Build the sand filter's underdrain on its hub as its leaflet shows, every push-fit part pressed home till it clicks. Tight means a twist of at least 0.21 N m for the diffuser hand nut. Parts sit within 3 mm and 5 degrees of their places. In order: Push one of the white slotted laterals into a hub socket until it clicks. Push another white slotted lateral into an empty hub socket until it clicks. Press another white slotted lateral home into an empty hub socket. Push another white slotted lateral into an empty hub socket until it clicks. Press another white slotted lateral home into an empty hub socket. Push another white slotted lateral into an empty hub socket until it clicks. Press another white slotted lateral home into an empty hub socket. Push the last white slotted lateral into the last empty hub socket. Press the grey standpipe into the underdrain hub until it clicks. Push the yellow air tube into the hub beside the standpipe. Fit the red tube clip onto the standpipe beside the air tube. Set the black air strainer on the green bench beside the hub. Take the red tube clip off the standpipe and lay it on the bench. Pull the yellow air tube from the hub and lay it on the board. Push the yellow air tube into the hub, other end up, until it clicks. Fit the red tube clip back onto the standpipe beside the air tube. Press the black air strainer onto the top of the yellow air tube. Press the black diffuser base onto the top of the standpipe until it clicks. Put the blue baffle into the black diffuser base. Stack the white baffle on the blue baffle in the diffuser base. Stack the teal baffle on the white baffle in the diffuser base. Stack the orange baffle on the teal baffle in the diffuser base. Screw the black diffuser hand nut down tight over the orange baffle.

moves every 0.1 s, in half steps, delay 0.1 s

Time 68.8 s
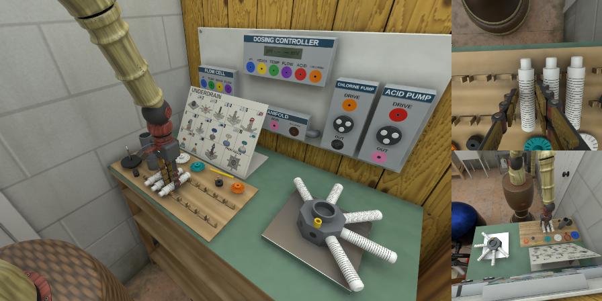C534 R447629400500600500423500564031e434468349

R501502498
hold
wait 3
R501496498501500498487
hold
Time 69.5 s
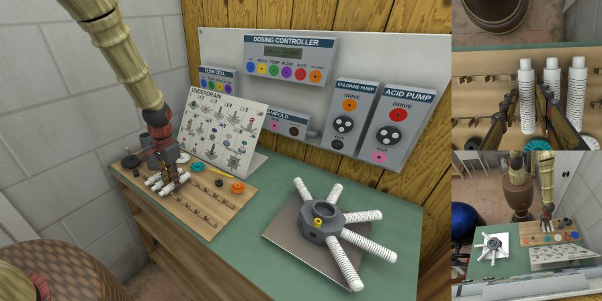C534 R448629400500600500423500564031e434468349

hold
hold
hold
hold
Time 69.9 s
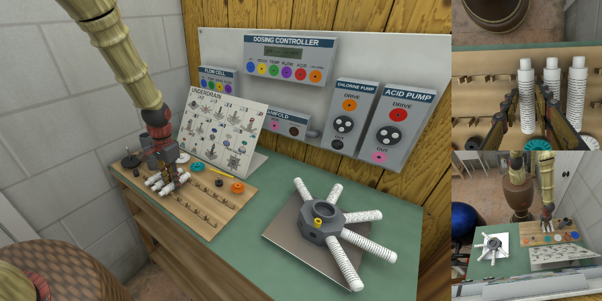C534 R447629400500600500423500564027e433468349

hold
hold
hold
hold
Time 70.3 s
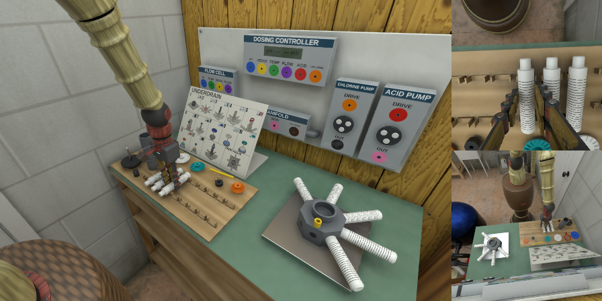C534 R447629400500600501423500564026e434468349

R502494496
R502480496
R507462495500498500500
R533446487500484500500
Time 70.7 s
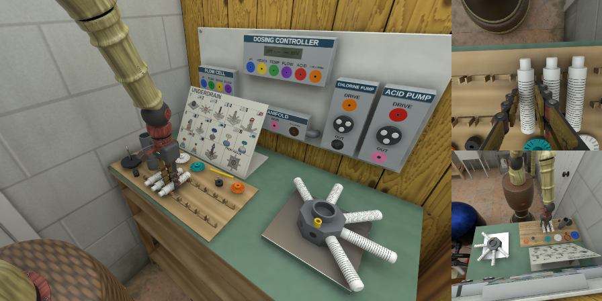C534 R448627400500600501423500563026e433466347

R564442478500468500500
R601456467499452502500
R622472460498442499500
R634488459499436497500
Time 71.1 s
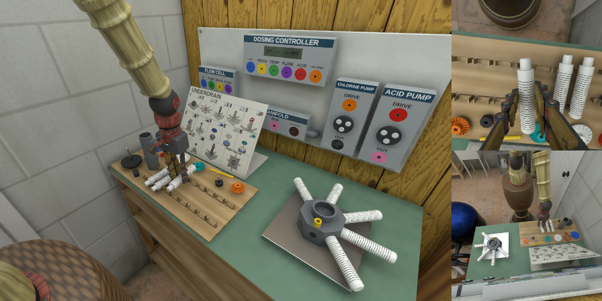C534 R462618395499600501409499542026e442461340

R634494459499434497500
R632498458497434496500
R632498458497434496500
R632500458500434496500
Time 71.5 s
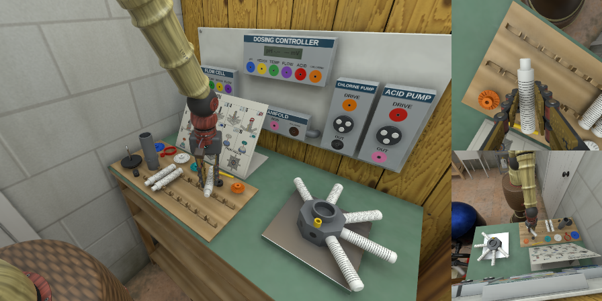C534 R489617388499600500400499498026e456463335

R635500457499434497500
R635502457499434497500
R632504458499434497500
R622508460500438496500
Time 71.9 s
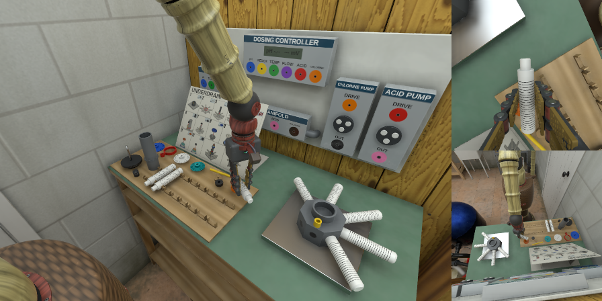C534 R516618380498600500411499454026e471469331

R610512463500444496500
R581516471500456496500
R553516479499470497500
R521512488499484497500
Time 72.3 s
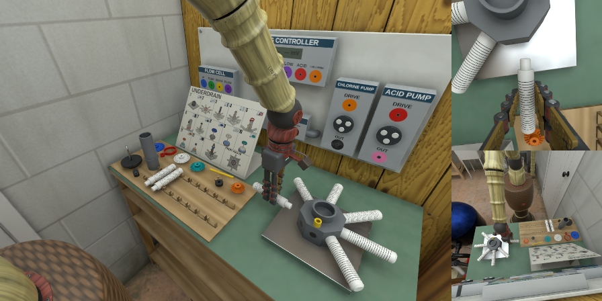C534 R536621373499600500433500426026e481475328

hold
hold
hold
hold
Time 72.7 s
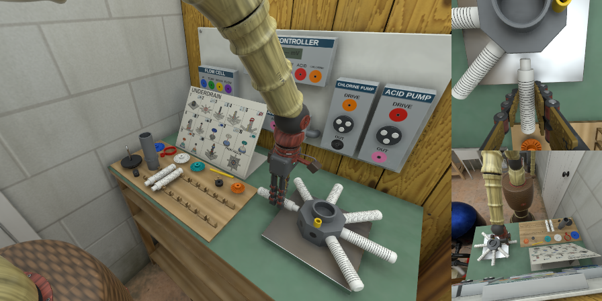C534 R538622372500600500436500423026e481475328

hold
hold
R496496500
hold
hold
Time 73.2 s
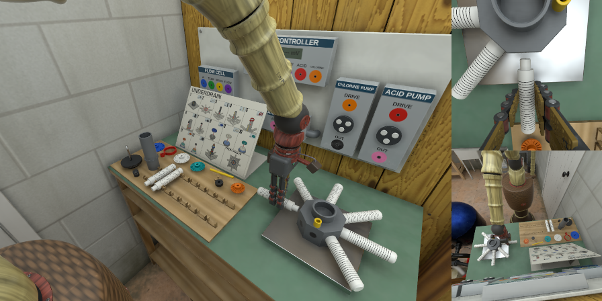C534 R538622372500600500436500423026e481475328

hold
R500498496
R504500491
R507500490
R507498490
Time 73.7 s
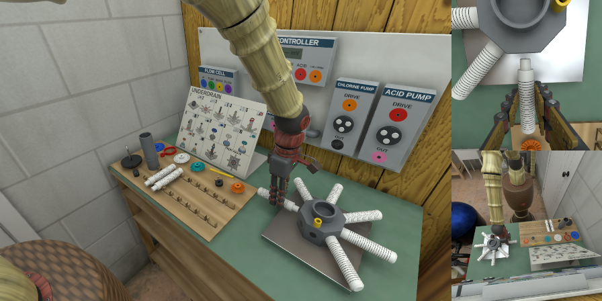C534 R539623371500600500436500423026e482476328

R509496491
R510496489
hold
hold
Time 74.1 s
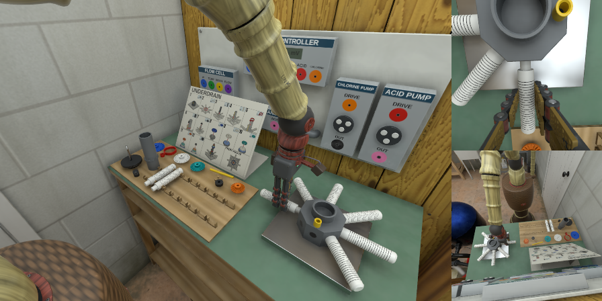C534 R541623370500600500436500423026e483476327

hold
R504496491498500499500
R512496486
R518496482497500496500
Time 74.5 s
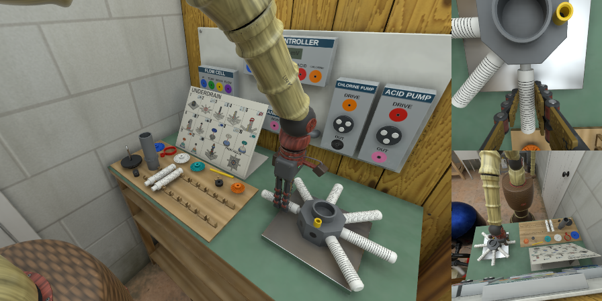C534 R542623369500600500437500422026e484477326

R517494484
R518494482496500494500
R521494479495502493500
R520494481
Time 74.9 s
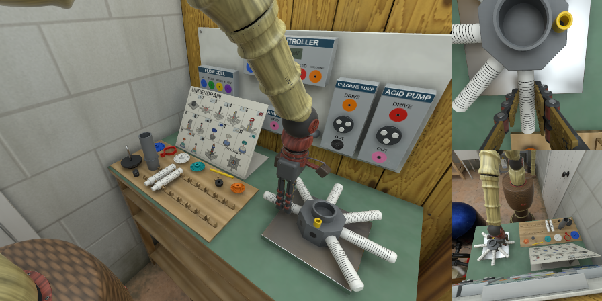C534 R543623368501600499437500422026e484477326

R516494486
R506494492499500497500
R499494497502500501500
R496494500
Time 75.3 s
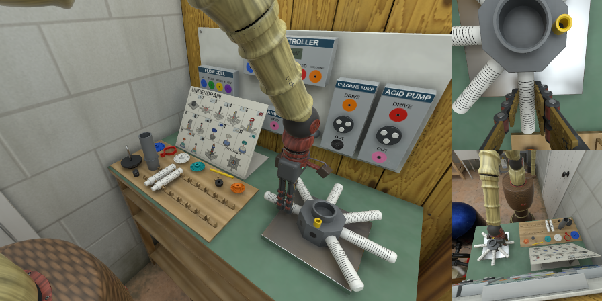C534 R543623368500600500437500422026e484477326

R495496502500502500500
R495496502500502500500
hold
hold
R496496500500500500510
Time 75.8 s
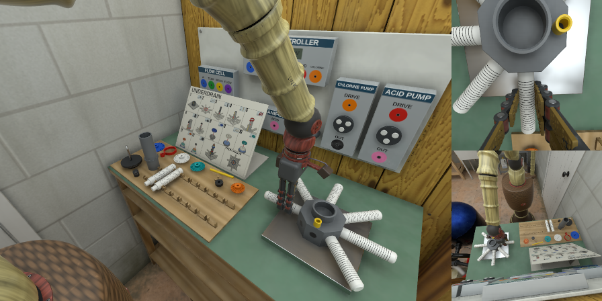C534 R543623368500600500437500423026e484476326

R495496502500500500505
hold
hold
hold
R496496500
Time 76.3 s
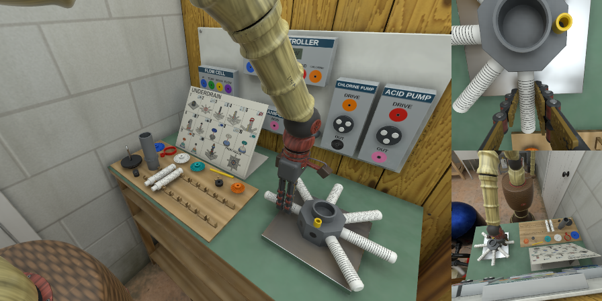C534 R543623369500600500437500423031e484477326

R496494498
R499482497
R496466500500502500500
R476446508500512500500
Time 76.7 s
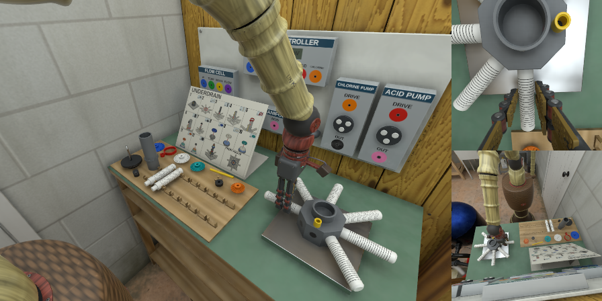C534 R543620369500600500436500423031e483475325

R449438517500524500500
R416446530500536500500
R393466536500546500500
R380486544501550503500
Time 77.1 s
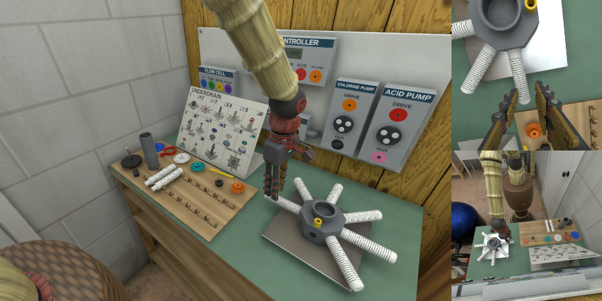C534 R528611374500600500420501440031e472465326

R379496545501552503500
R379504545501552503500
R378508544502552501500
R379508543502552501500
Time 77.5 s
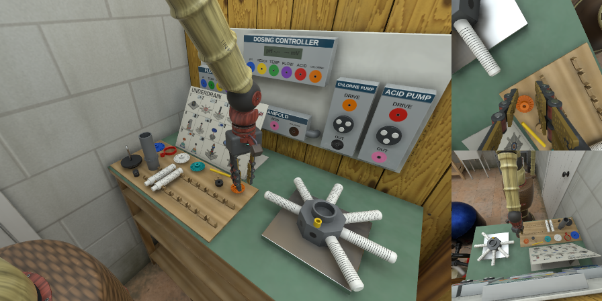C534 R504611383501600500404501472031e460461331

R379508543501552503500
R379508543501550503500
R379510545501550503500
R380508544501552503500
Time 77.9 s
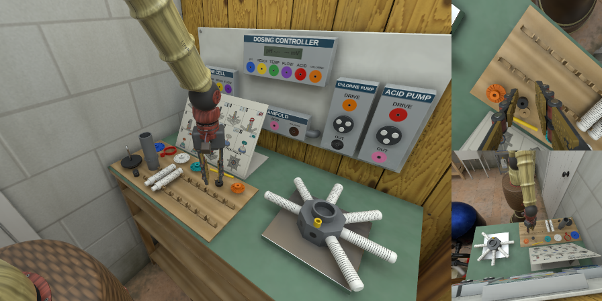C534 R480613392501600500400501507031e448460336

R380508544501552503500
R380508544501552503500
R380508544501550503500
R388508541503548504500
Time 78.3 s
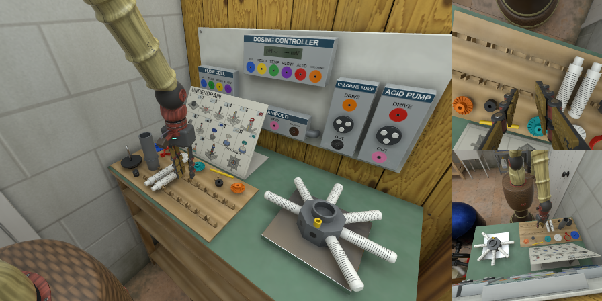C534 R456615400501600499409501542031e435461342

R403506534503542504500
R427506526501532503500
R451502518501522503500
R476500508
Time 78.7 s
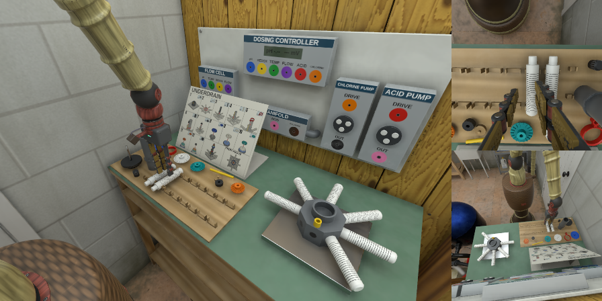C534 R440617406501600499422501563031e427462346

hold
hold
hold
R499498497
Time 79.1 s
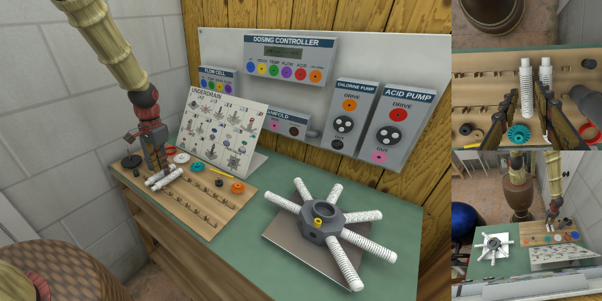C534 R439617407500600500423500564031e427462346

hold
hold
R502496496
hold
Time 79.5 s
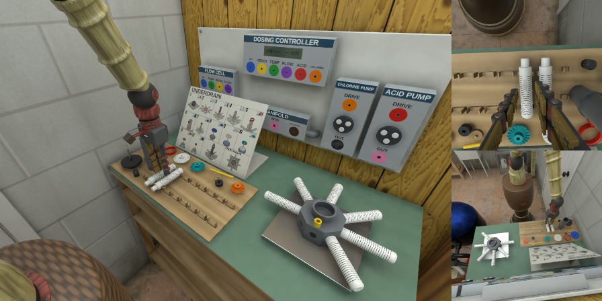C534 R438617407500600500423500563031e427462346

R502498496500502500500
R502498496
hold
hold
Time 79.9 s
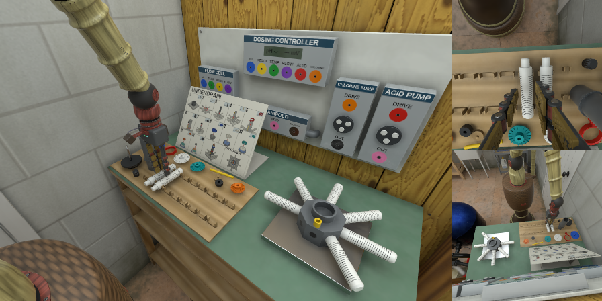C534 R439617407500600500423500564031e427462346

R501518498
R503538499502498501500
R503548499
R504540502
R501528498
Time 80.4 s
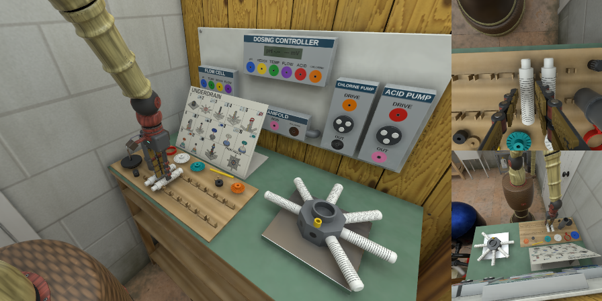C534 R439625407500600500423500564031e428468351

R500520496
R501508498
hold
R502498496
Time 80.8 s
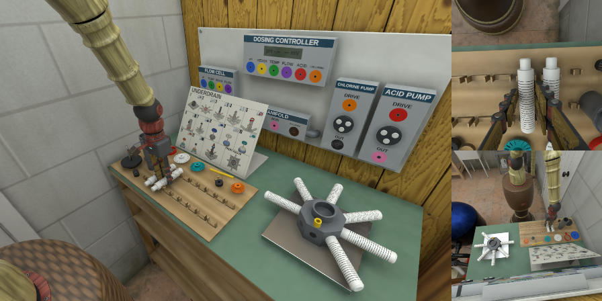C534 R439629407500600500423500564031e429470352

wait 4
R501496498
hold
hold
R501496498500500500487
hold
hold
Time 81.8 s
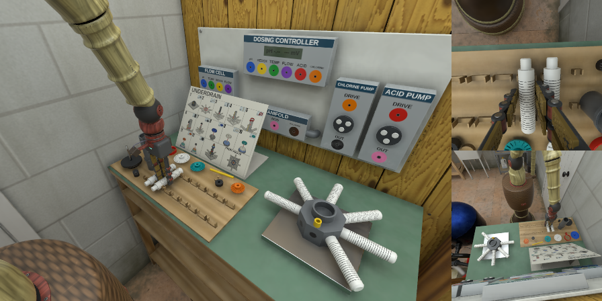C534 R439629407500600500423500564031e429470352

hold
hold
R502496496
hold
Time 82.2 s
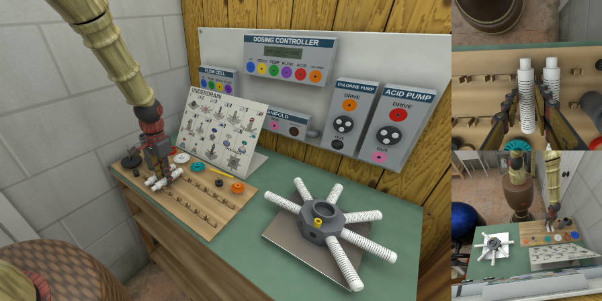C534 R439629407500600500423500564027e429470352

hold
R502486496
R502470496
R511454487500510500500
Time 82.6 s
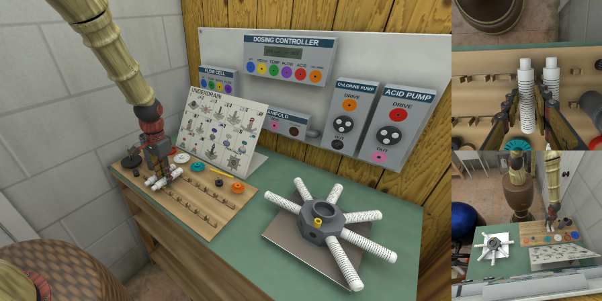C534 R439627407500600500423500564026e428468351

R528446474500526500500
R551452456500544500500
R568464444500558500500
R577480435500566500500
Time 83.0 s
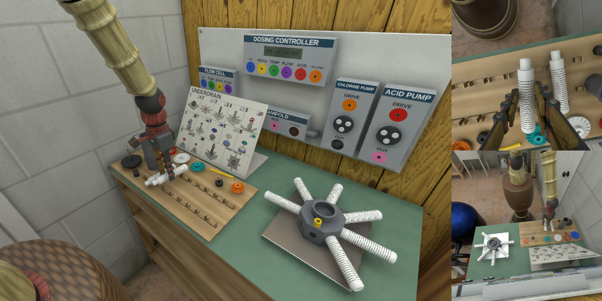C534 R448618400500600501443499582028e432461343

R579488434498570499500
R578492432498570499500
R579494434498570499500
R578498432500570500500
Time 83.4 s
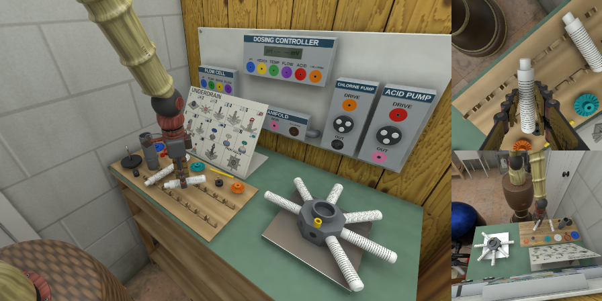C534 R464617387500600500488500599026e441458336

R580498433500570500500
R580498433498568499500
R580498433498568499500
R580498433499570497500
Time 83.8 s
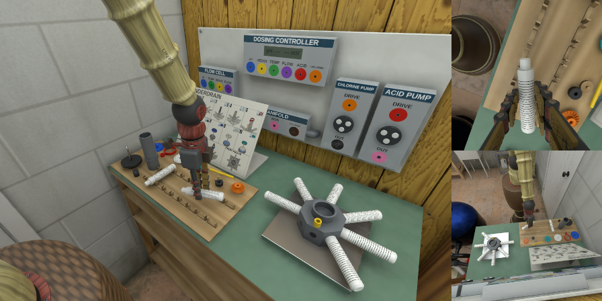C534 R480617374499600500536500593026e450457329

R580498433499570497500
R579498434499570497500
R579500434500570500500
R579500434500570500500
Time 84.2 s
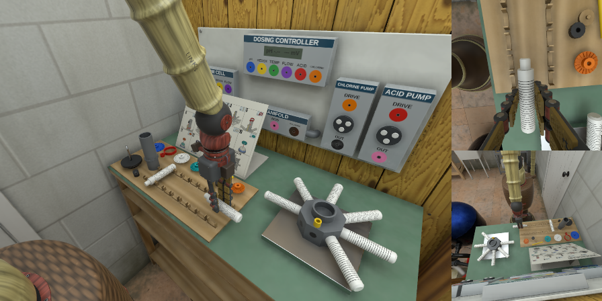C534 R496617361500600500576500565026e458457322

R580498433498570499500
R580498433499570497500
R577498433499570497500
R577498433499570497500
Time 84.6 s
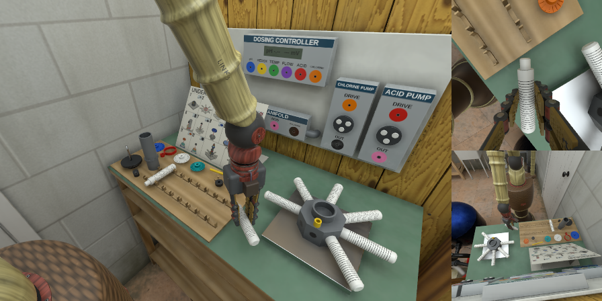C534 R512618347500600501598500521026e467459314

R578498436498568499500
R578502436498568499500
R580504437498570499500
R577506440499568497500
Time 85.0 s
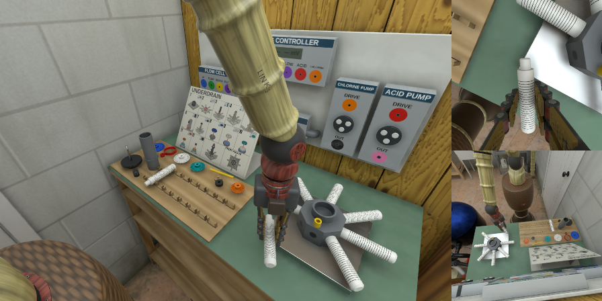C534 R528618335499600500596501473026e476462308

R573508447499564497500
R560510460499552497500
R545514477501538498500
R524512492501522498500
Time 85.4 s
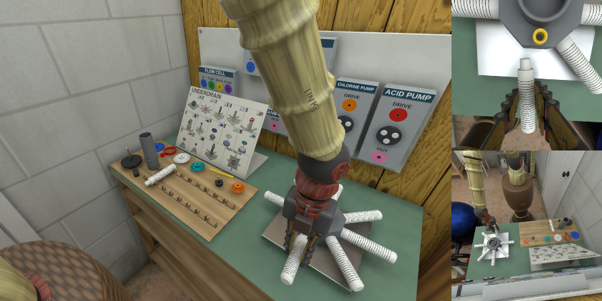C534 R541621326500600500580500440026e484466303

hold
R500498500498502499500
hold
Re515496505
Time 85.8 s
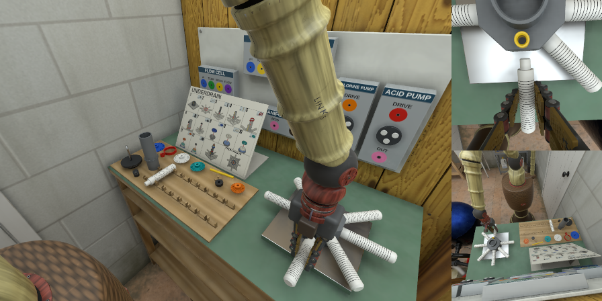C534 R542622326500600500577500436026e485467304

R498496499
hold
hold
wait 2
R496496500
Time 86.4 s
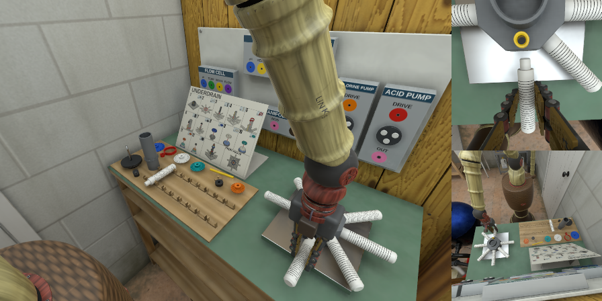C534 R542622326500600500577500436026e486467304

R495496502
hold
hold
hold
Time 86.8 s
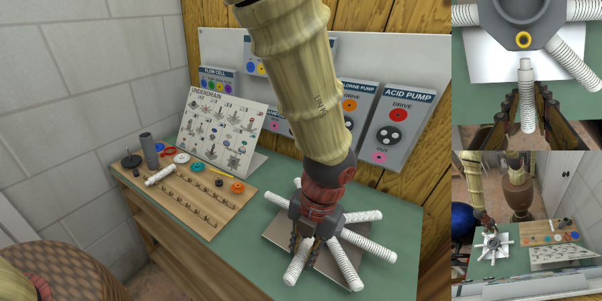C534 R542622326500600500577500436026e485467304

R502496505
R508498511499500502500
R509498513
R508498511
R506496510
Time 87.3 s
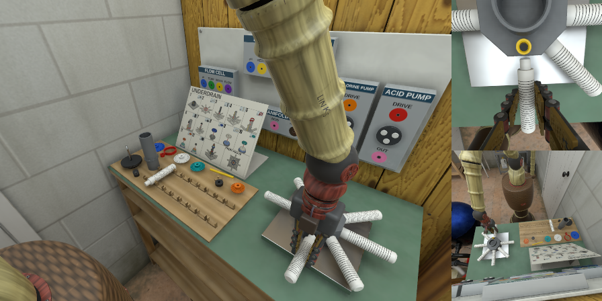C534 R543622329499600499577500436026e487468306

R506494510501502498500
hold
hold
hold
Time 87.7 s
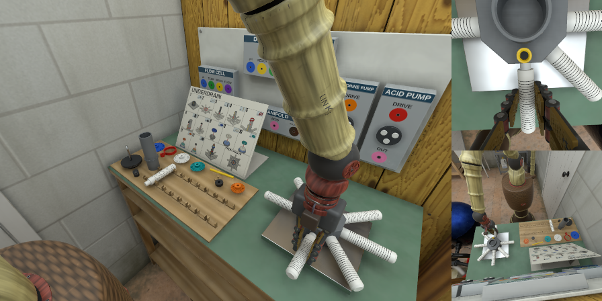C534 R544623330499600499576500436026e487469306

R507496508504498497500
R513496515
R515494519504500496500
R516494521
